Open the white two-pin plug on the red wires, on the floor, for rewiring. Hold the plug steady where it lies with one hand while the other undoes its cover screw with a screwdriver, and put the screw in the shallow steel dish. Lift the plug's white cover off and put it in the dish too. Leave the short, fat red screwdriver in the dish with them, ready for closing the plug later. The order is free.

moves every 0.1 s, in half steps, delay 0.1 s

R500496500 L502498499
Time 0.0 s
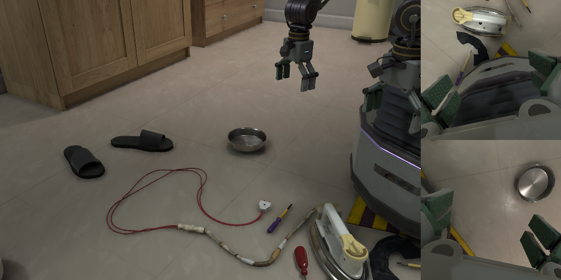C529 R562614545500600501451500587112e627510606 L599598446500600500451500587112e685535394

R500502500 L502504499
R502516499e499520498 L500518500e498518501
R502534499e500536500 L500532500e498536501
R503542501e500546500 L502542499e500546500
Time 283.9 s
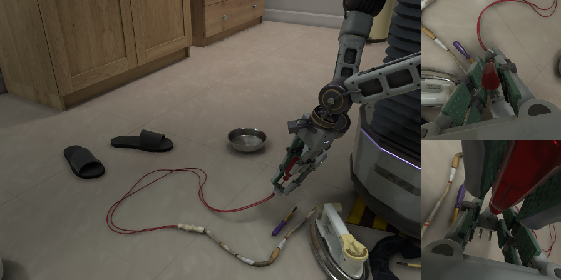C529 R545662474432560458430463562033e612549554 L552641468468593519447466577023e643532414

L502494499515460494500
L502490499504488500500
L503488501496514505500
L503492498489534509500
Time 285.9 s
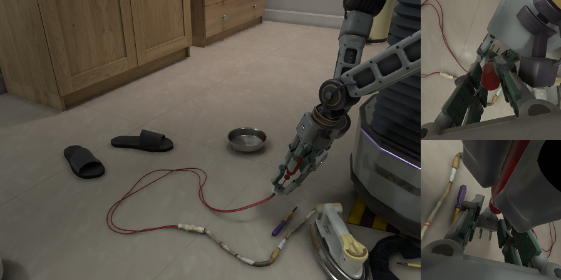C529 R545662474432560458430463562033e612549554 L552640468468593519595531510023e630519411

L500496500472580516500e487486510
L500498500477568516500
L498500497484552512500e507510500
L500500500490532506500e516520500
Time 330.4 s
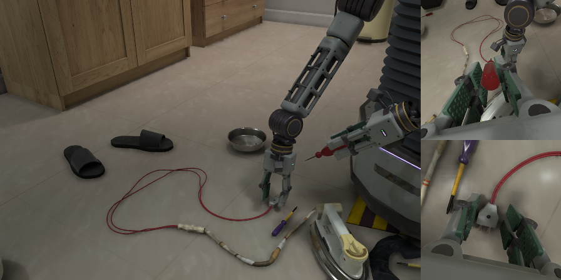C529 R542681483489598482414500551046e601545528 L573616448434565539551500586023e692540380

R502496499500500500484
hold
hold
hold
hold
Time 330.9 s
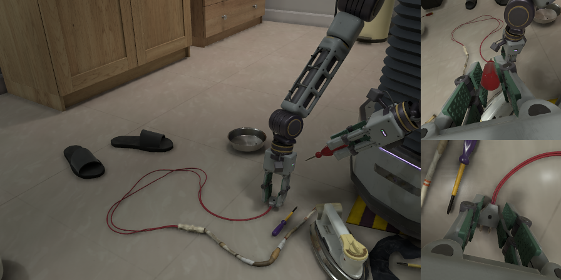C529 R542681483490598482414500551033e601546528 L573616448434565539551500586023e692540380

hold
R501492502
R500484500
R501472502
R503460501
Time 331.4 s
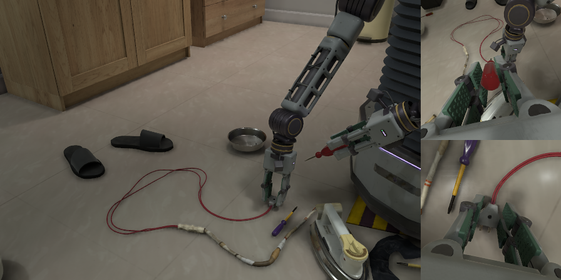C529 R542679483489598482414500551033e602546530 L573616448434565539551500586023e692540380

R504458500
R503462498
R500476500499500498500
R500490500
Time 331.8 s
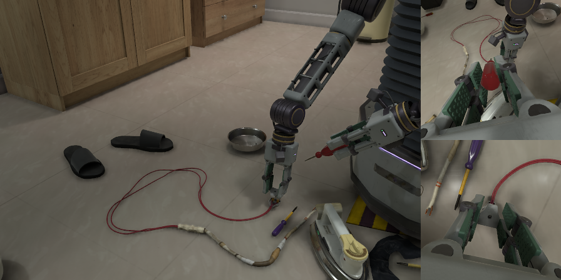C529 R542671483489598483414499551033e607549541 L573616448434565539551500586023e692540380

hold
hold
hold
R498494513498504501500
R495490528498512501500
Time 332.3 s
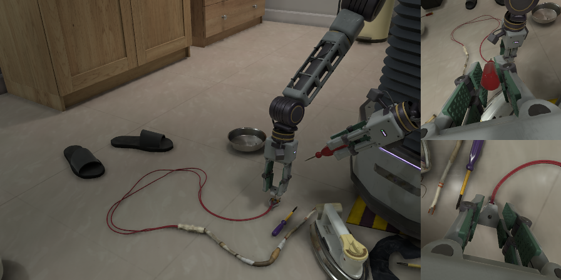C529 R542671483490598482414501551033e607549542 L573616448434565539551500586023e692540380

R492486551500522500500
R491484565500530500500
R486482577499536503500
R487480581499538503500
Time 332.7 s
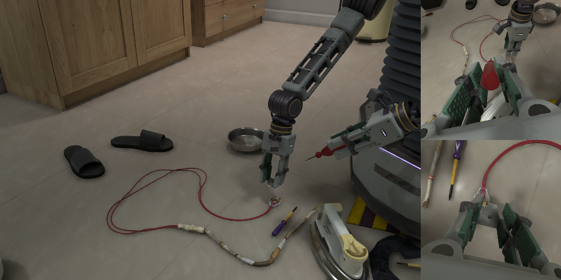C529 R540668493487598484423500563033e611549550 L573616448434565539551500586023e692540380

R486480584498538501500
R485480582498538501500
R486480584501538502500
R488482583501538502500
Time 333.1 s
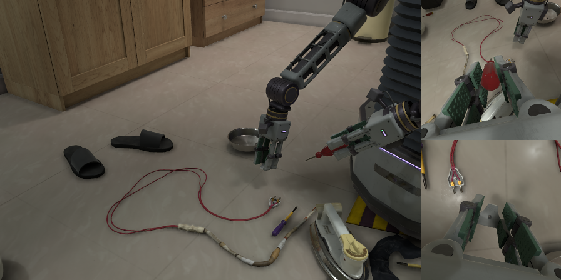C529 R538665509482597486441500581033e617548560 L573616448434565539551500586023e692540380

R485486582500538500500
R483490583500538500500
R485496582501538502500
R486502584501538502500
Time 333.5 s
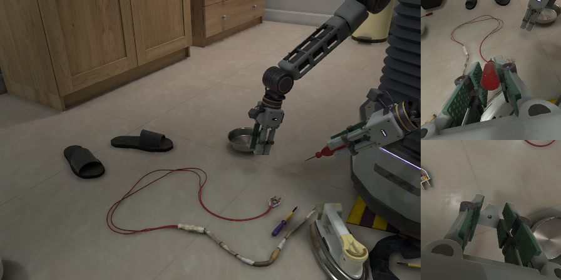C529 R534662530479597493469500595033e621547567 L573616448434565539551500586023e692540380

R486504584501538502500
R485504582501538502500
R485504582501538502500
R485504582501538502500
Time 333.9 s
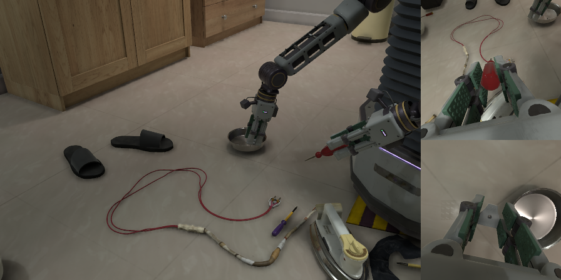C529 R531663548477597500498500600033e622547568 L573616448434565539551500586023e692540380

R486502580501536502500
R489502573501534502500
R491500556501526502500
R493500536500516500500
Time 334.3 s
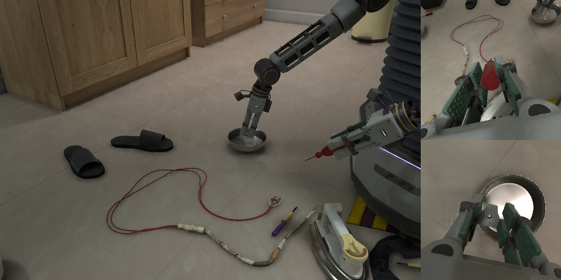C529 R528664563477597505522500598033e620547569 L573616448434565539551500586023e692540380

R497498518500508500500
hold
hold
hold
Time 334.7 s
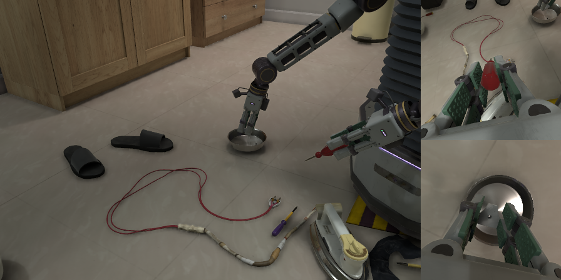C529 R527665570477597508533500595033e619546568 L573616449434565539551500586023e692540380

R500500500
R500506500
R500516500
R502522499
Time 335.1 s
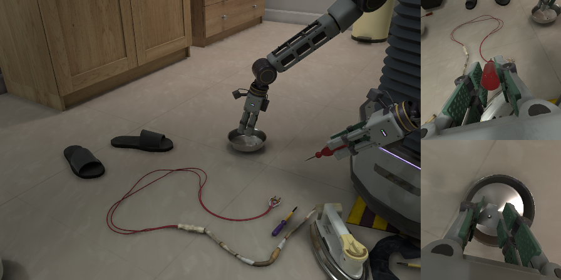C529 R527667570477597508532500595033e618546568 L573616448434565539551500586023e692540380

R502526499
R500528500
R500528500
R500524500
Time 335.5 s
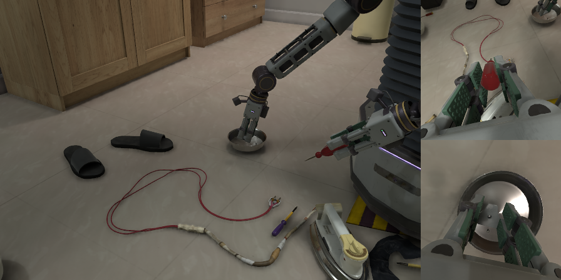C529 R527673570477597508532500595033e612546564 L573616448434565539551500586023e692540380

R500516500
R500508500
R500502500
hold
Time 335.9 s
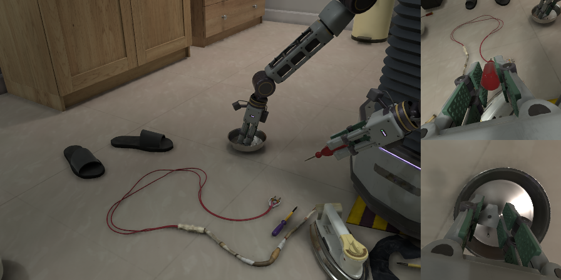C529 R527678570477597508532500595033e607546560 L573616448434565539551500586023e692540380

hold
hold
R501498502
R501502502
R500504500
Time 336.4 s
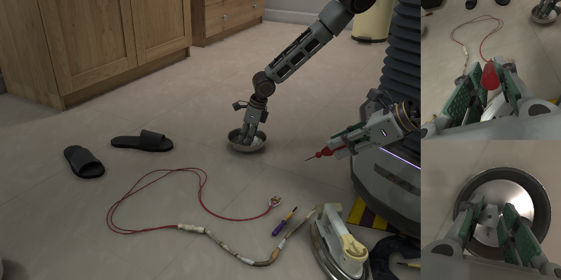C529 R527678570477597508532500595033e606546559 L573616448434565539551500586023e692540380

R500504500
R500496500
hold
hold
